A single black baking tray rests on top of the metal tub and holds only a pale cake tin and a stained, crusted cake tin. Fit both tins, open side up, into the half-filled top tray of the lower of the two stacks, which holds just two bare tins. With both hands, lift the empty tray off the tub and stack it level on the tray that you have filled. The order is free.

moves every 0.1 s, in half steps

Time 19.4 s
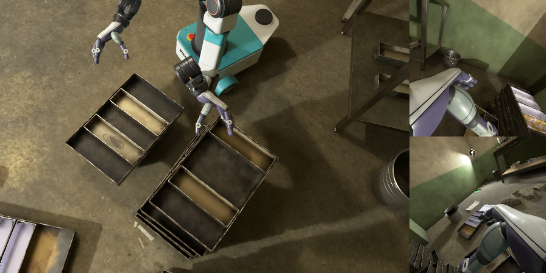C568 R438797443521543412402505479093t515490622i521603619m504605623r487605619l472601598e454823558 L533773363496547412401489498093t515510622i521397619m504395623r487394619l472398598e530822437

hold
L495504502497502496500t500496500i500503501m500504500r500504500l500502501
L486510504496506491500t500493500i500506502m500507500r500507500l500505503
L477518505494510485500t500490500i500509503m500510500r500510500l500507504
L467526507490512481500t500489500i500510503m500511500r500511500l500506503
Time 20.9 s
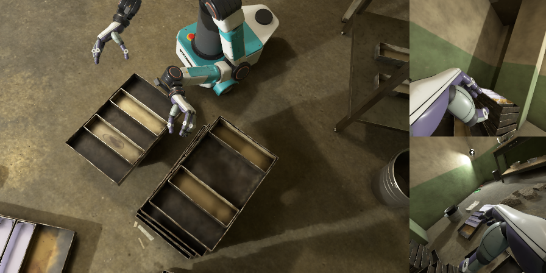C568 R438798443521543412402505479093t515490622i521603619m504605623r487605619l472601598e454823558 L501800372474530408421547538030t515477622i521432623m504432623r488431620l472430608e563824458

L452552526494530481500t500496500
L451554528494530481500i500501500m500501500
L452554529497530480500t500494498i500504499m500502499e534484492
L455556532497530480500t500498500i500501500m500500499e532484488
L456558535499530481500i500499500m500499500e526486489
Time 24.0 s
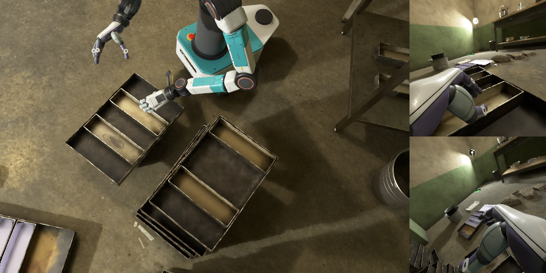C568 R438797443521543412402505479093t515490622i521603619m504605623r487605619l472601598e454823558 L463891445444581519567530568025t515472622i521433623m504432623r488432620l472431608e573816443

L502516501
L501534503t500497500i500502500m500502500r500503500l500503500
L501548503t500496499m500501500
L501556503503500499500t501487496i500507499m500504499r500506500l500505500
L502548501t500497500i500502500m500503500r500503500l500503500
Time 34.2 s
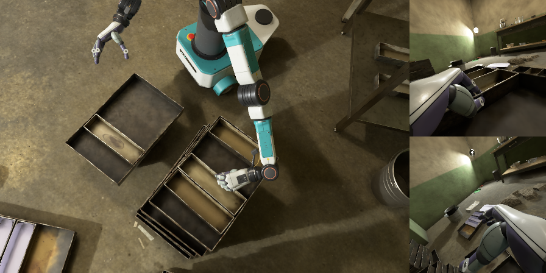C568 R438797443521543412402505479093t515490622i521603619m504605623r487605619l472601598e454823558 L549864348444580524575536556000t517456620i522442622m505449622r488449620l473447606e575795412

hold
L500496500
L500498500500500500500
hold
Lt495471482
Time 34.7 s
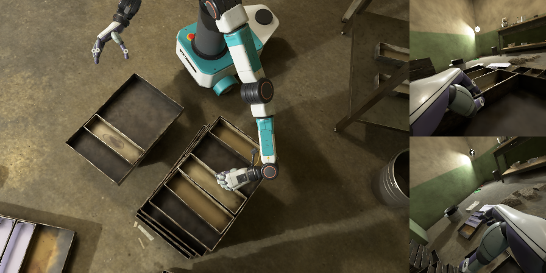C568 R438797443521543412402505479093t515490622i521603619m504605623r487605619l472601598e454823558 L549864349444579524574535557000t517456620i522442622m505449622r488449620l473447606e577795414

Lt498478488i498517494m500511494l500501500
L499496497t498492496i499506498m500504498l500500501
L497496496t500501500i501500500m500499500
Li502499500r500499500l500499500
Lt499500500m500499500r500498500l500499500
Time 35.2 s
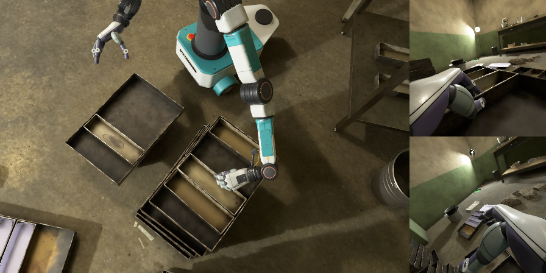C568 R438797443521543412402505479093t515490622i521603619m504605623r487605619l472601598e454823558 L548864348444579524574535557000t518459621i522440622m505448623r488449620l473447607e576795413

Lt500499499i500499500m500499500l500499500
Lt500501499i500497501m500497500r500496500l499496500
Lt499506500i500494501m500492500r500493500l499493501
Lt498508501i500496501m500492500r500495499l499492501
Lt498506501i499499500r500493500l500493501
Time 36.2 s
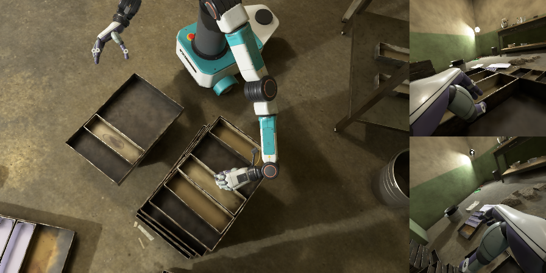C568 R438797443521543412402505479093t515490622i521603619m504605623r487605619l472601598e454823558 L548859348444579524574535557014t515467622i521438623m504438623r488438620l472435608e582795417

L482426504495498504500r500499500l500498500
L466440508489496512500
L451462510481496522500t500501500i500499500m500499500e506532547
L446476511477494526500l500499500
L441480511474492527500r500499500
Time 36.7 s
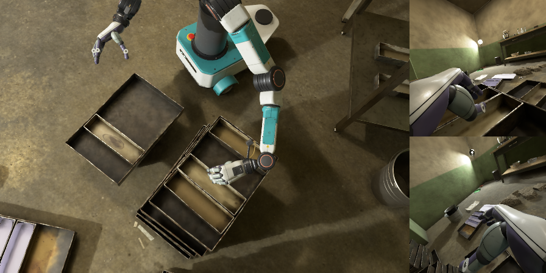C568 R438798443521543412402505479093t515490622i521603619m504605623r487605619l472601598e454823558 L538845350433573511566552553015t515467622i521438623m504437623r488437620l472433608e590799430

L439482512475492525500i500499500
L436482513478490524500t500501500i500499500m500499500l500499500
L430484516480484523500i500499500
L423486519483480523500t500501500i500499500r500499500l500499500
L418490521484478521500t500501500i500499500m500499500l500499500
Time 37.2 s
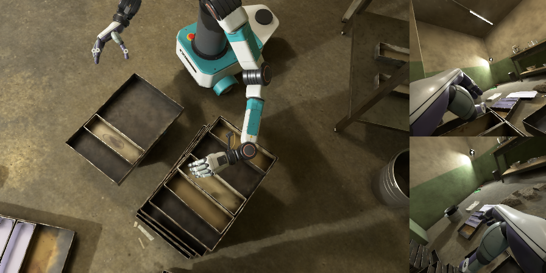C568 R438797443521543412402505479093t515490622i521603619m504605623r487605619l472601598e454823558 L518840353419557488545575547017t515469622i521436623m504436623r487436620l472432608e581812444

L414496523488476518500i500499500l500499500e429556566
L409504528495472513500t500501500i500499500m500499500r500499500l500499500
L405512532501472507500i500499500
L406522537506476501500t501502500i500498500m500499500r500499500l500499500
L409532541511480497500t501501500i500499500
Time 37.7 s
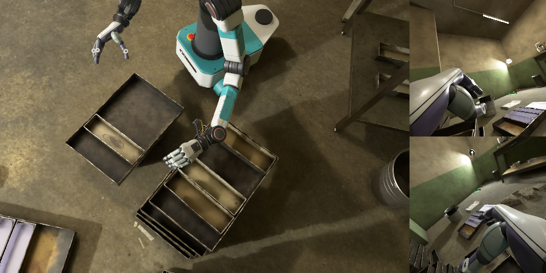C568 R438797443521543412402505479093t515490622i521603619m504605623r487605619l472601598e454823558 L492843360420548466526580554020t515470622i521435623m504435623r487434620l472431608e563824462

L414540544516486493500t500502500i500498500m500498500r500499500l500498500
L420544545519490490500t500501500i500499500m500499500e476506528
L427548546520494488500t500501500i500499500m500499500r500499500
L427550549518500487500
L432556549518506487500
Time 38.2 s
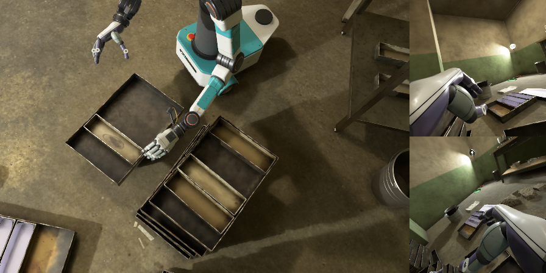C568 R438797443521543412402505479093t515490622i521603619m504605623r487605619l472601598e454823558 L470856373428562469528567568023t515471622i521433623m504433623r487433620l472429608e558826468

L434556550519508486500
L436556554519510486500
L441558557521512487500
L443558558518516487500
L448560558517520489500
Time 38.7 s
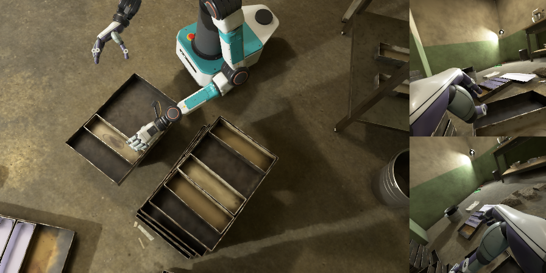C568 R438797443521543412402505479093t515490622i521603619m504605623r487605619l472601598e454823558 L453873389434575488543550575023t515471622i521433623m504433623r487433620l472429608e561823450

L447558560517524489500
L448556558517524489500
L451550555516522491500
L457544549514520492500
L469532535510516494500
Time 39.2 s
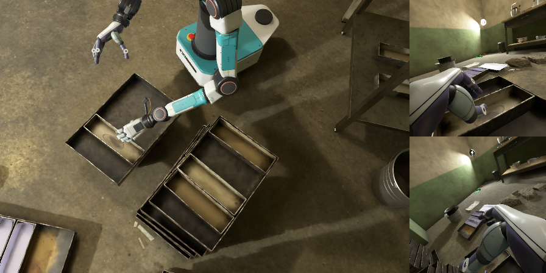C568 R438797443521543412402505479093t515490622i521603619m504605623r487605619l472601598e454823558 L439888406442580514562533571023t515471622i521433623m504433623r487433620l472429608e551821438

L480520523506510497500
L489510512504506497500
L495502504
hold
hold
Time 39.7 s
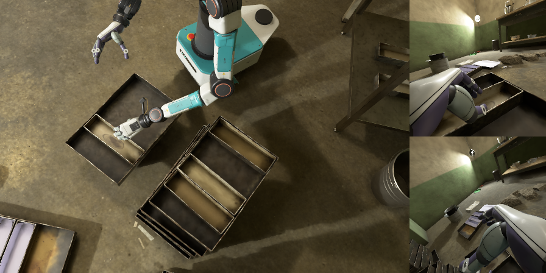C568 R438797443521543412402505479093t515490622i521603619m504605623r487605619l472601598e454823558 L436892409444581519566530569023t515471622i521433623m504433623r487433620l472429608e547821435

L500516500
L498534499t500497500i500502500m500502500r500503500l501498500
L499548502t500496499m500501500l501501500
L502554501t501488496i500507499m500503499r500505500l501505500
L503548504t500498500i500503500m500502500r500503500l500499500e444516556
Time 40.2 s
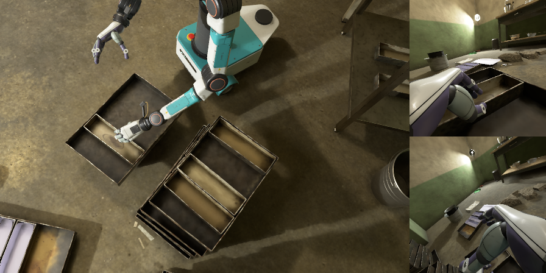C568 R438797443521543412402505479093t515490622i521603619m504605623r487605619l472601598e454823558 L436902409444581519567530568017t515467621i521436623m504435623r487436620l473430608e538825446

L501534503t500499500m500501500l500501500e455508537
L501518503t501488496i499508498m501504499r500501500l500504500e477502513
Lt500502501i500501500m500501500l500498500e495500502
Lt500502501l500499500
Lt501491496i500506498m500503499r500504500l500502500
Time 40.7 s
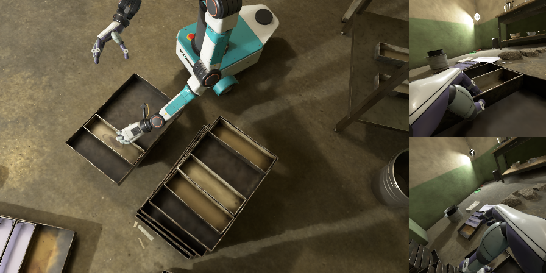C568 R438797443521543412402505479093t515490622i521603619m504605623r487605619l472601598e455823558 L436906410444581519566530568010t515463621i521440622m504437622r487438620l472430608e532826451

Lt504472486i499517495m500508497r500505500l500508500
Lt505465478i499522491m501511495l500511500
Lt504472482
Lt504473483i499525490m500506498r500502500l500506499
Lm500506498
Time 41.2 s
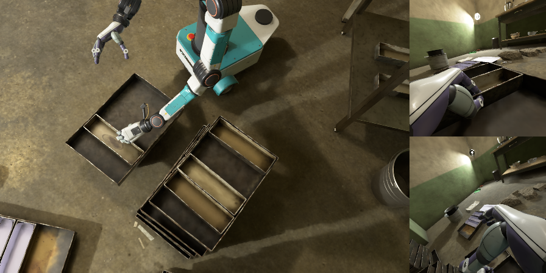C568 R438797443521543412402505479093t515490622i521603619m504605623r487605619l472601598e455823558 L436907410444581519566530569000t517454618i520442622m504444620r487443620l472441608e532826451

Li499525489r500502500
Lt503471482m501506498r500502500l500502500
hold
L500494500
L498478499t503472482i498525489m500507497
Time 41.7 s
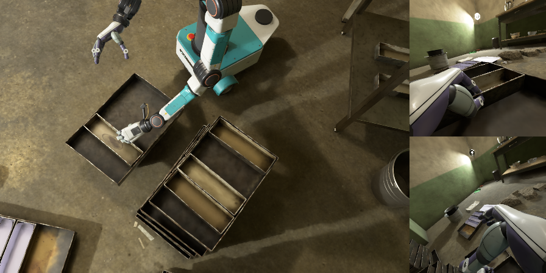C568 R438797443521543412402505479093t515490622i521603619m504605623r487605619l472601598e455823558 L436906410444581519566529569000t517455619i522442622m505445621r487446620l472445607e533826450

L499456497
L502428496499500502500
L505408498
L518402496499502502500
L536404492
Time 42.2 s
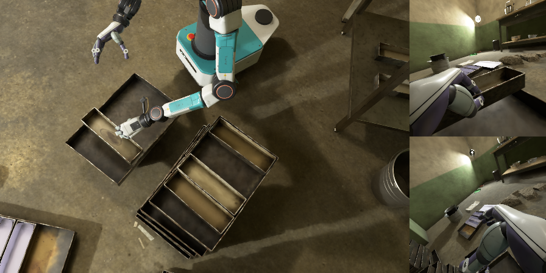C568 R438797443521543412402505479093t515490622i521603619m504605623r487605619l472601598e455823558 L438887408444581518566530569000t517455619i521442622m505445621r487446620l472445607e551817429

L545404488t502473483m500508496
L549406486
L551408482
L555410480498502504500
L564418476e566424468
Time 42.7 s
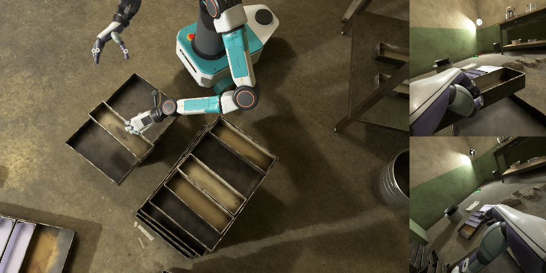C568 R438797443521543412402505479093t515490622i521603619m504605623r487605619l472601598e455823558 L453862404444581519566530568000t517455619i521442622m504445621r487446620l472445607e570796411

L572428473e566420475
L580440471e569426490
L587452470e572432506
L584464471498502504500e567442516
L580474471e564466537
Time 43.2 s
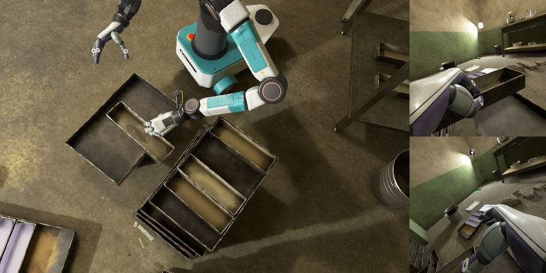C568 R438797443521543412402505479093t515490622i521603619m504605623r487605619l472601598e454823558 L475847397443580519567531568000t517455619i521442622m504445621r487446620l472445607e589776408

L583482470t502474484m500509495e571500571
L594488465497500501500
L604494461e567544623
L606496460e547548622
L607500463e528540602
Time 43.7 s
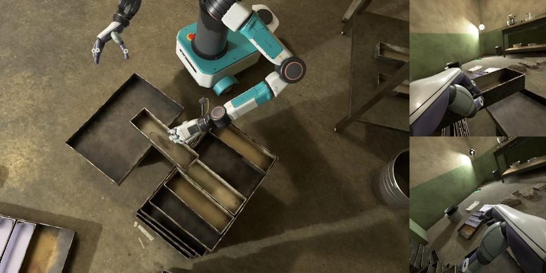C568 R438797443521543412402505479093t515490622i521603619m504605623r487605619l472601598e454823558 L501844388443580519567532567000t517455619i521442622m503445621r487446620l472445607e606781434

L603500466497500501500e517530580
L603502466
L603500466499500502500
L602500465
L602500465
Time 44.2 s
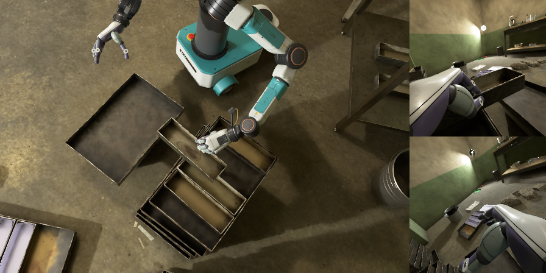C568 R438797443521543412402505479093t515490622i521603619m504605623r487605619l472601598e454823558 L529844378443580518567533566000t517455619i521442622m503445621r487446620l472445607e610785449

L601502466497500501500
L601504466
L595508468t501474484
L587512470
L568512476e487510482
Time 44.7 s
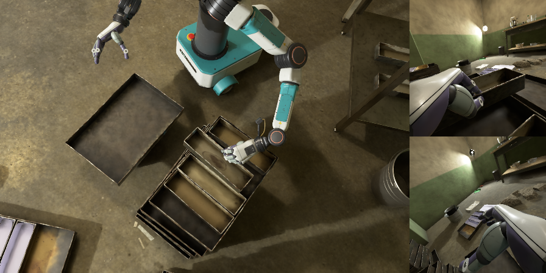C568 R438797443521543412402505479093t515490622i521603619m504605623r487605619l472601598e454823558 L556846369442580518567534566000t516455619i521442622m503445621r487446620l472445607e609785448

L545510484
L525506491
L511502497
Lm502510495
hold
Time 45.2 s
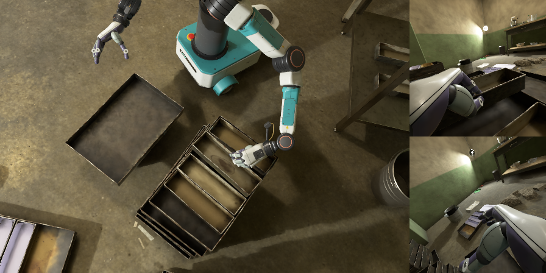C568 R438797443521543412402505479093t515490622i521603619m504605623r487605619l472601598e455823558 L562848367442580518567534566000t516455619i521442622m504445621r487446620l472445607e607787445

hold
L503502504500498500500t500475485
L507510508500494496500
L507518508500494496500
L503522504
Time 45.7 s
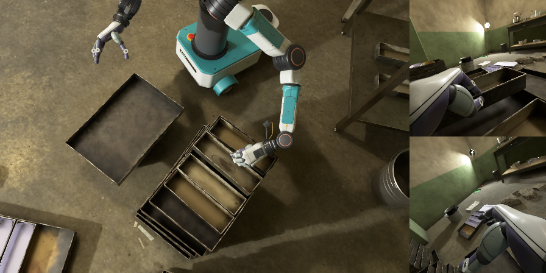C568 R438797443521543412402505479093t515490622i521603619m504605623r487605619l472601598e455823558 L563850368444581516566532568000t517455619i521442622m506445621r487446620l472445607e608787447

L502526501500498500500
L502528501
L498532499
L497536496
L496534498
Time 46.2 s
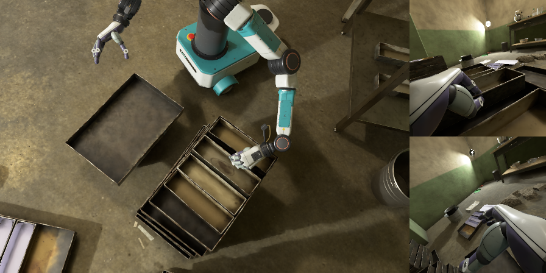C568 R438797443521543412402505479093t515490622i521603619m504605623r487605619l472601598e455823558 L563860368444581516565531569000t516455619i521443622m506445621r487446620l472445607e604792445

L499526497
L501520498
L500514500
L500508500
L500502500t501474485m499510494
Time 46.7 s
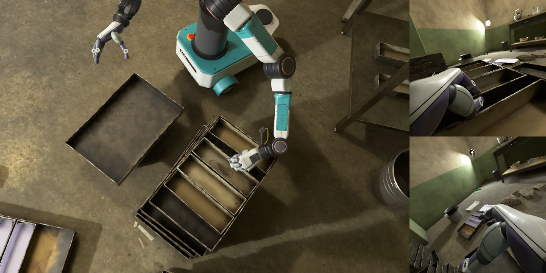C568 R438797443521543412402505479093t515490622i521603619m504605623r487605619l472601598e455823558 L563865367444581516565532569000t516455619i521443622m506445621r487446620l472445607e600795442

L502500501
hold
Lt501476486i499523490
L500502500t500488494i499511496m500505497
L499500497t500501500i501500500m501500500
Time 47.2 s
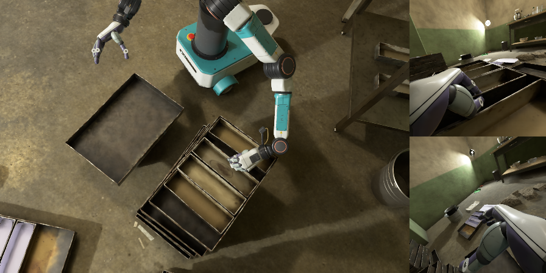C568 R438797443521543412402505479093t515490622i521603619m504605623r487605619l472601598e455823558 L563865367444581516565532569000t516455619i520442622m505445621r487446620l472445607e600795442

L499500497i501500500m500499500r500499500l500499500
Lt500501500i501500500
Li500499500m500499500r500498500l500498500
L498498499t499501500m500498500r500497500l500497500
Lt499502500i499497500m500497500r500496500l500496500
Lt499503500m500498500
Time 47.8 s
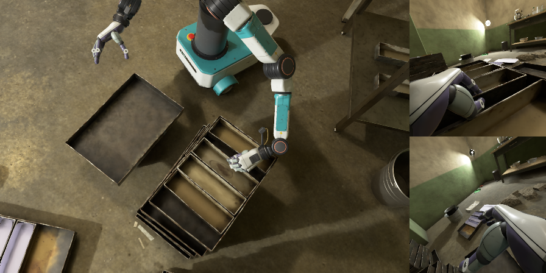C568 R438797443521543412402505479093t515490622i521603619m504605623r487605619l472601598e455823558 L563865367444581516565532569003t517459620i521440622m505442621r487443620l472442608e600795442

Li500499500m500499500r500499500
Li500501500m500501500
Li500503500
R499504502500498504500t500504500i500497501m500496500r500496500l500498501 L502490501i500502500
R499512506501494510500t500507500i500494502m500493500r500493500l500495503 L502476501m500501500
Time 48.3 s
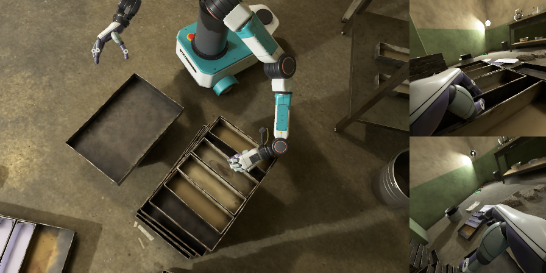C568 R438798443521544413403502478093t515492622i521602620m504603623r488603620l472600599e454823559 L563864367444581516565532569004t516461619i521440622m505442621r487442620l472440608e601794442

R499524511503490515500t500510500i500491503m500490500r500490500l500493504 L497458501t500504501m500499501r500498500l500498500
R498534512502486522500t500511500i500490503m500489500r500490500l500494503 L496442500t500503501i500499500e528474520
R497538514503482527500t500511500i500489502m500489500r500489500l501493503 L488440498502494501500t499504501m499497501r500495500l501497500e526476523
R497542514505482528500t500511500i500489501m500489500r500489500l501492503 L474450493503484504500t499504502i500498501m499497501l500496500
R499542515505480528500t500510500i500489501m500489500r500489500l501491503 L462464490503478506500i500498501m499497501
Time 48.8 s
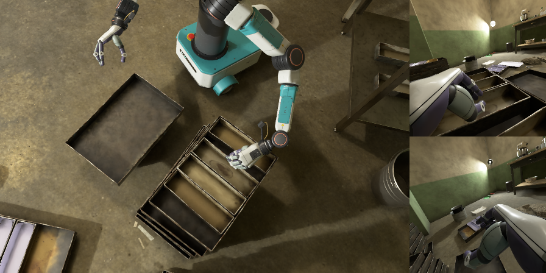C568 R437809447523553418409481463063t515508622i521586623m504587623r488587620l472589604e450818571 L558850366442580512559532574012t515466621i521439622m504439622r487437620l473436608e608788448

R498544517504480530500t500507500i500490500m500489500r500489500l500490503 L457478490505474507500t500503501m500497500
R498544517502480529500t500506500i500489500m500488500r500489500l500491502 L456484489507472508500i500499500m500498500
R499544515502480529500t500505500i500490500m500488500r500489500l500491502e475476534 L455486491507472508500m500499500r500501500
R499544515504482530500t500506500i500490500m500489500l500491501e475476529 L452486492507472508500t500501500i500499500m500499500r500499500l500499500
R498544517504482530500t500507500i500495500m500495500r500494500l500492501e480478523 L450488491508472507500
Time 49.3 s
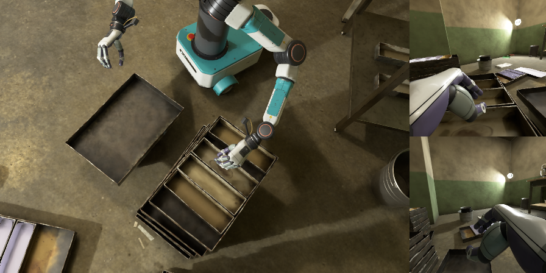C568 R436821451521561424424461447039t515517622i521572623m504570623r488572620l472576607e443812582 L546846363435576502538530588015t515468622i521437623m504437622r487437620l472435608e610787453

R499544515505480528500t500508500i500496500m500497500r500496500l500493500e484480521 L448490492508474507500t500501500i500499500
R497546514505480528500t500508500i500498500l500496500e484482516 L445490492508474507500
R497544514504480530500t500504500e484482512 L445490492511472506500t500501500i500499500m500499500r500499500l500499500
R499544515504480530500i500498500m500499500e485484510 L445490492511472506500
R499544513504482530500t500506498i500496499m500498499 L442490493511474506500t500501500i500499500
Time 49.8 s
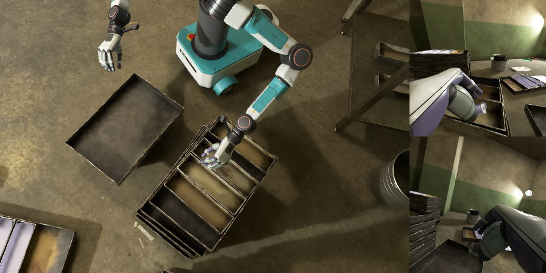C568 R436835456516571431453444432026t515526622i521567623m504567623r488568620l472569608e439807586 L529843360431572491509521597018t515469622i521436623m504436622r487435620l472433608e612778444

R499546513504482530500t500502500i500499500m500499500 L438490496511474506500e488464430
R499544513505480528500i500501500m500501500 L435490498511474504500t500501500i500499500m500499500r500499500l500499500e481476435
R499544513505480528500m500501500 L435492498513474505500
R497544514504480530500 L432494499514474503500t500502500i500498500m500498500r500499500l500499500
R499546513504480530500 L427496501514474503500t500501500i500499500m500499500
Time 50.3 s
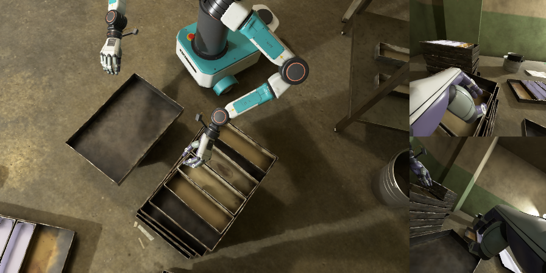C568 R435848460507577436484438423024t515528622i521567623m504567623r488568620l472569608e437805587 L510841359431570482483509598021t515470622i521434623m504434622r487434620l472432608e606773426

R499546513504482530500 L421502502514476503500t500502500i500498500m500499500r500499500l500499500
R499546513504482530500 L421508502515476501500i500499500
R499546513505480528500 L422514505513476501500m500499500l500499500
R499544513505480528500 L421522507513478501500
R499546513504480530500 L423532508513482501500
